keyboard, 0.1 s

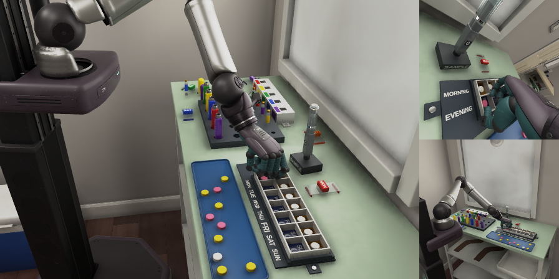R 133 548 731, -4 99 -14, 81 -5 -59, 13, tips 16 28 106, 17 67 107, 6 44 72, -10 41 62, -22 39 57. Base. Camera 571, 0 51 86, 100 1 0

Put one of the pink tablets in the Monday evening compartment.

> z4 thumb 0 4 1 index 0 -2 0 ring 0 -1 2 little 1 0 1
